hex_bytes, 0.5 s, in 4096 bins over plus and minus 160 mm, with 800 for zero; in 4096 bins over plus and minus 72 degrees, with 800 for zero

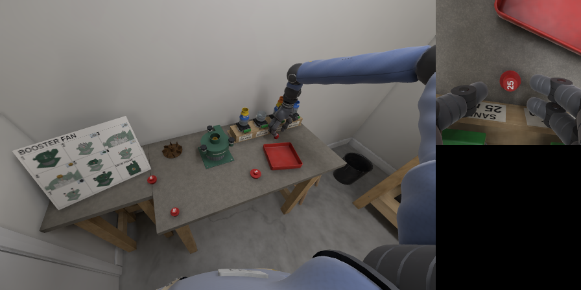R 372 675 760, -1 100 0, -90 0 -43, 48, tips 0 -36 177, 15 35 178, -15 35 178. Base. Camera 1536, 0 73 69, 100 0 0

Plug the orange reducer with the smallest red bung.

8167FA966800800800B568008318008007D88018007D8801800800800
